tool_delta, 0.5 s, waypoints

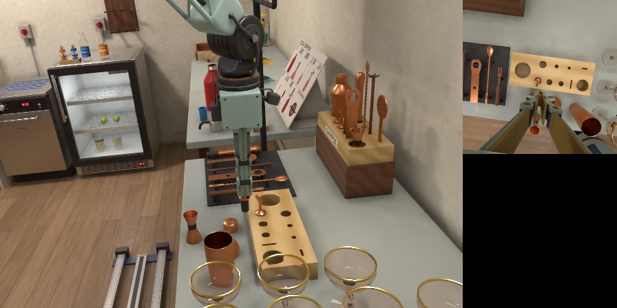R -9 476 833, -2 100 1, 7 2 -100, 5. Camera 613, -4 43 90, 100 8 0

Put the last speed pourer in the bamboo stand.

R537527510498501498495
